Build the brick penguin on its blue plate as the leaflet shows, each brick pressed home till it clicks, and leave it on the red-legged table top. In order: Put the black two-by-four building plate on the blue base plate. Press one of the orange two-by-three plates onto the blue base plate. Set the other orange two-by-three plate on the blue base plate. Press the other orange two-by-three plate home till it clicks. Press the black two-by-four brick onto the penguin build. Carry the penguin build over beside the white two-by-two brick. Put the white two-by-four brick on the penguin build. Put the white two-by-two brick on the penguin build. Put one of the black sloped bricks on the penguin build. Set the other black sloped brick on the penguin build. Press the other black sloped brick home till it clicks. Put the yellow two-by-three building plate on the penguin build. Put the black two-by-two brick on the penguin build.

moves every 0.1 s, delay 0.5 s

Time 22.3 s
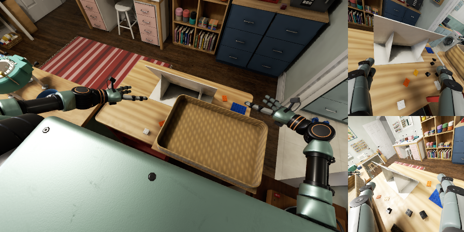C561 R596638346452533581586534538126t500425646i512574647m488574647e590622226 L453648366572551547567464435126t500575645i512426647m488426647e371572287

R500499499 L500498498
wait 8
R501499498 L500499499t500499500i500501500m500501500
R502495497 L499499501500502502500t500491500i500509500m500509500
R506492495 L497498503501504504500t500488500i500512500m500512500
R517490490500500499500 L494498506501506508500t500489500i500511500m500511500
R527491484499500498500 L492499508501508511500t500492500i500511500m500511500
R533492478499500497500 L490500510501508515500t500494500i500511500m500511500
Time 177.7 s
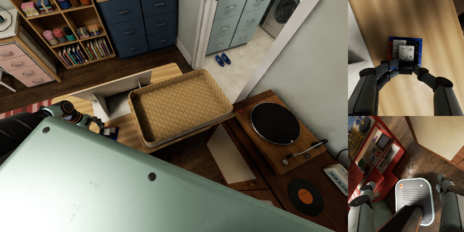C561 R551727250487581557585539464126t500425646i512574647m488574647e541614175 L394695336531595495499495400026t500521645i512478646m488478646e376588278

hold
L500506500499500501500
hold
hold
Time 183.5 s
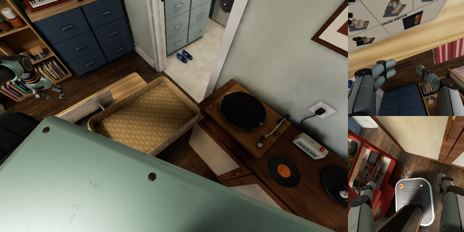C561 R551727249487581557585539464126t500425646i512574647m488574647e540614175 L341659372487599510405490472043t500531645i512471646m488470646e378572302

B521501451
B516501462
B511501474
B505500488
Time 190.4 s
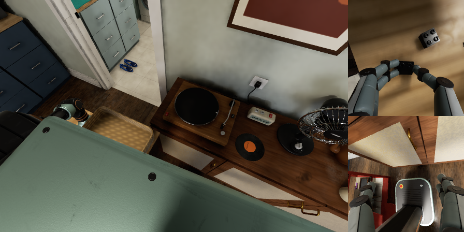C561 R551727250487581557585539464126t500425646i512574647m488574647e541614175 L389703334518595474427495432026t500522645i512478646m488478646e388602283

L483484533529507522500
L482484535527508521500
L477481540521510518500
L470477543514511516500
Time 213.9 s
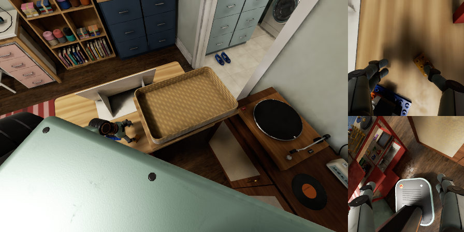C561 R551727250487581557585539464126t500425646i512574647m488574647e540614175 L437701336533591524533513406075t500547645i512455647m488454647e391608260

L507490496494490502500t500487485i500512486m500512486
L511493490488480506500t500489489i500503493m500504493
L512496489484472509500i500503497m500503496
L511497491483466511500t500498502i500499500m500499500
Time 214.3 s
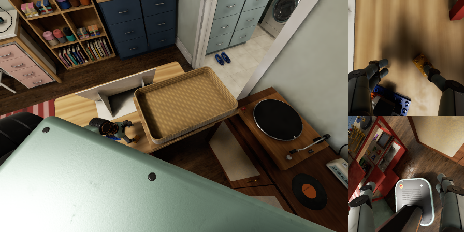C561 R551727250487581557585539464126t500425646i512574647m488574647e540614175 L437701336532592523532512406071t500546644i512458645m488457645e390608259

L510498491485464512500t500503507i500504498m500504498
L509499490487467513500t500505504i500502500m500502500
L507499491491478510500t500501498i500502499m500501499
L505499494495489506500t500493494i500505499m500504499
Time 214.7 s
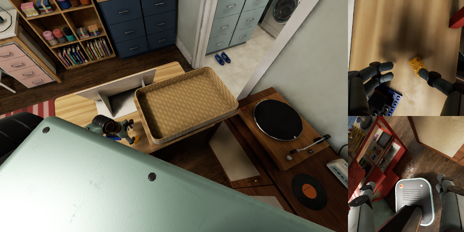C561 R551727250487581557585539464126t500425646i512574647m488574647e541614175 L440698332521597516553502415045t500530629i512468631m488468632e395611258

Lt500499497i500501500m500501500
Lt500497498i500504499m500504499
Lt500501500i500498501m500499501
hold
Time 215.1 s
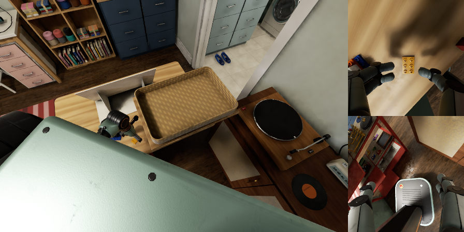C561 R551727250487581557585539464126t500425646i512574647m488574647e540614175 L443698328500600502585501447046t500533633i512471630m488471631e409621258

hold
L500502499m500499500
L500506499
L499512498500501500500
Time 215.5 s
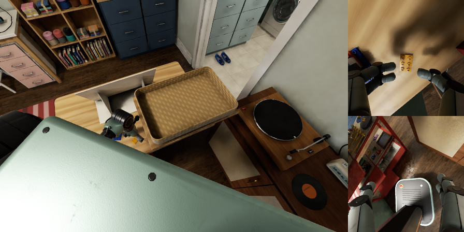C561 R551727250487581557585539464126t500425646i512574647m488574647e541614175 L443698328498600501586502449039t500530630i512474630m488473630e411622258

L499516498500502500500
L499517498500502500500
L500514499
L500508500
L500504500
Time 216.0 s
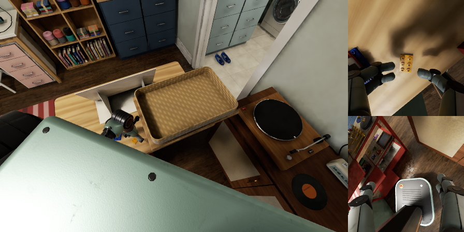C561 R551727250487581557585539464126t500425646i512574647m488574647e540614175 L443700327498600501586502449042t500530630i512472631m488472631e412622257

hold
hold
hold
Lt500491500i500509500m500509500
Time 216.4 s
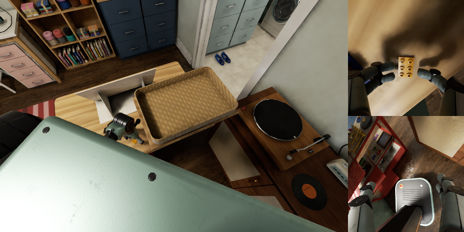C561 R551727250487581557585539464126t500425646i512574647m488574647e541614175 L443706327498600501585502447042t500530630i512472631m488471631e414623257

L501500500t500487500i500512500m500512500
L501500500500501500500i500512500m500512500
Lt500493500i500511500m500512500
L500500500t500503498i500502498m500502498
Lt500500496i500503497m500503497
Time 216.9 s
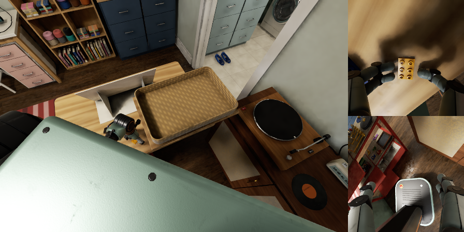C561 R551727250487581557585539464126t500425646i512574647m488574647e541614175 L443707327498600501585502447038t500528630i512473631m488473631e414623257

Lt500496495i500503496m500503496
hold
Lt500495498i500506498m500506498
Lt500496499i500505499m500505499
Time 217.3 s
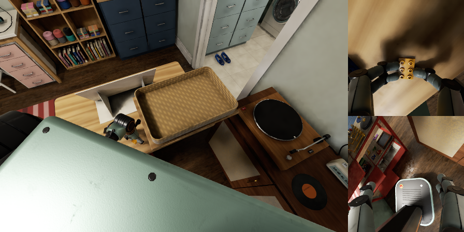C561 R551727250487581557585539464126t500425646i512574647m488574647e540614176 L443707327498600501584502446025t500523632i512481632m488481633e414623258

hold
Lt500495499i500506499m500506499
L500499500t500494498i500506498m500506498
L500495500
L499489500502500500500
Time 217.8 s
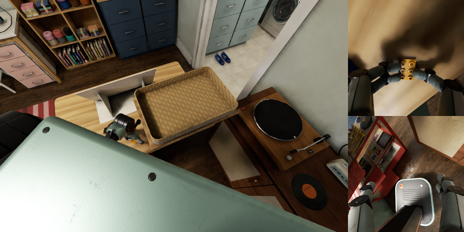C561 R551727250487581557585539464126t500425646i512574647m488574647e541614175 L443707327498600501584502446020t500521628i512484630m488484630e414623258

L494477501510498501500
L488466502519494501500
L481461505525487501500
L475463510525481500500
L465471517516476498500
L458483522503474496500
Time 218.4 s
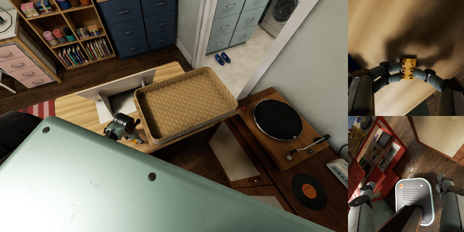C561 R551727249487581557585539464126t500425646i512574647m488574647e540614175 L442704327498600504584503447019t500521629i512485630m488485630e410621255

L456496523490477494500
L457506520480482493500
L463510516478488493500
L469510511481492493500
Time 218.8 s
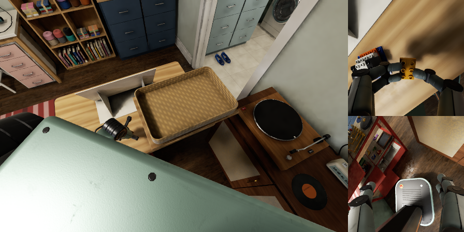C561 R551727250487581557585539464126t500425646i512574647m488574647e541614176 L434689332493594534593518469019t500521629i512485630m488485630e393609250

L480507505488496495500
L490504502495498498500
hold
hold
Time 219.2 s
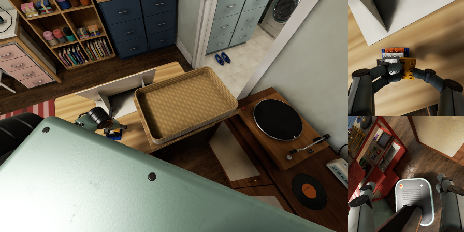C561 R551727249487581557585539464126t500425646i512574647m488574647e541614175 L416688339493599516600508496019t500521629i512485630m488485630e381597271

hold
hold
L500500498499500499500
L500501497499500498500
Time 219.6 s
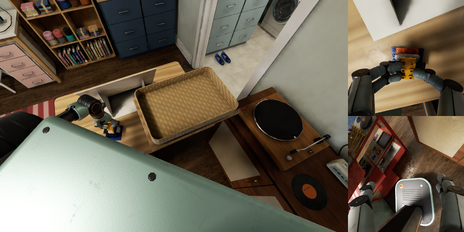C561 R551727250487581557585539464126t500425646i512574647m488574647e541614175 L408691342498600501600502501019t500521629i512485630m488485630e382598275

L501502497
L501502498
L501502498
L500502498
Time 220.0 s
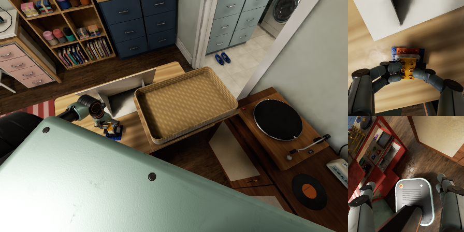C561 R551727250487581557585539464126t500425646i512574647m488574647e541614175 L408692341499600500600501501019t500521629i512485630m488485630e382598275

L501502498
L502501498
L502501498
L501502498
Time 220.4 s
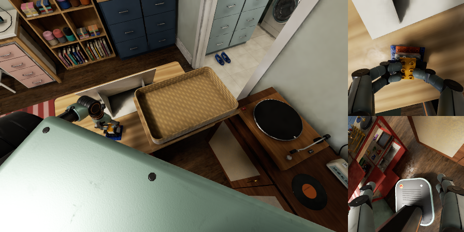C561 R551727250487581557585539464126t500425646i512574647m488574647e541614175 L408693341500600500600500501019t500521629i512485630m488485630e382598275

L500504498
L501507499501500500500
L501509499502500500500
L501509499502500500500
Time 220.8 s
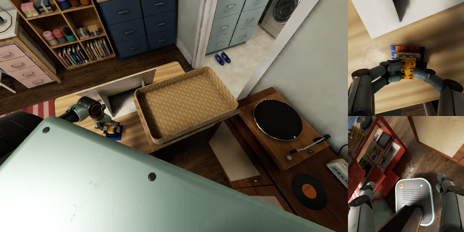C561 R551727250487581557585539464126t500425646i512574647m488574647e541614175 L408693340500600500600500501019t500521629i512485630m488485630e382598275

L500510499
hold
L500509499500499500500
hold
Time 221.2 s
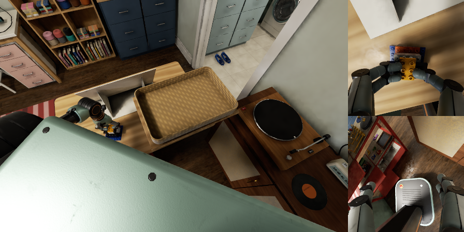C561 R551727250487581557585539464126t500425646i512574647m488574647e540614176 L408695341500600502600500501020t500521628i512484630m488484630e383599274

hold
L500503499t500496500i500505499m500505500
L500499499500500500500t500498500i500502500m500502500
L500499500t500501500i500499500m500499500
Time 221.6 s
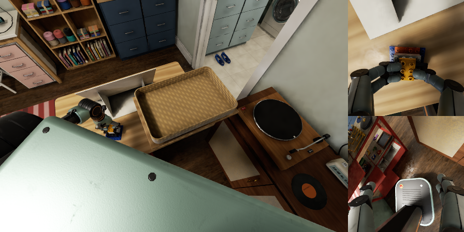C561 R550728250487581557585539464126t500425646i512574647m488574647e540614176 L408695341500600503600500501020t500521627i512484629m488484629e383600274

L501499500t500502499i500497499m500497499
Lt500504500i500496499m500496499
Li500494500m500495500
Lt500502501i500495501m500495501
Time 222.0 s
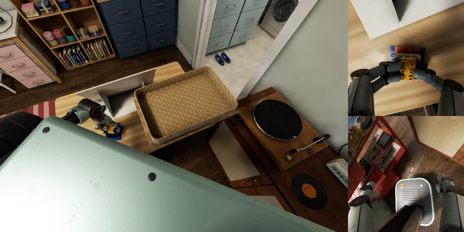C561 R551727250487581557585539464126t500425646i512574647m488574647e541614175 L408694340500600503600500501020t500521628i512484630m488484630e382599274

Lt500501501i500496501
L500498500m500497502
L500492499t500500501
L501485499
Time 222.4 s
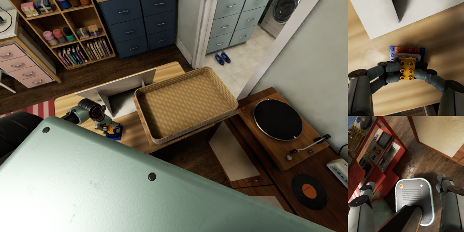C561 R551727250487581557585539464126t500425646i512574647m488574647e541614175 L408694340500600503600500501027t500524628i512480629m488481629e382599273

L501482499
L501483500
L501489499
hold
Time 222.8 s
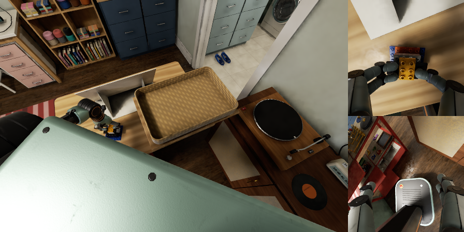C561 R551727249487581557585539464126t500425646i512574647m488574647e541614175 L408693340500600503600500501032t500525629i512477630m488477631e381597274

hold
hold
Lt500502503i500498503m500498502
Lt500508509i500487511m500488510
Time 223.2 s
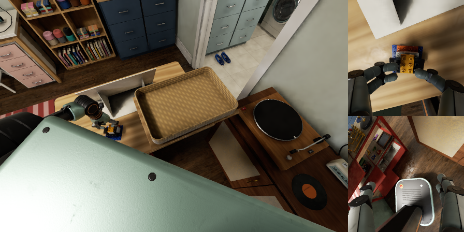C561 R551727250487581557585539464126t500425646i512574647m488574647e541614175 L408687340499600503600501501032t500525629i512477630m488476631e377590277

Lt500530517i500469517m500469516
Lt500540514i500462513m500462513
Lt500537505i500469505m500468505
Lt500521499
Lt500510498i500489499m500489499
hold
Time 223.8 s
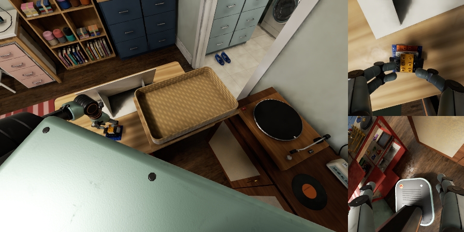C561 R551727250487581557585539464126t500425646i512574647m488574647e541614175 L408687340500600503600500501046t500531636i512468638m488468638e377590277

hold
hold
L504498502503503500500t500492500i500507500m500507500
L507497503507507500500t500487500i500512500m500512500
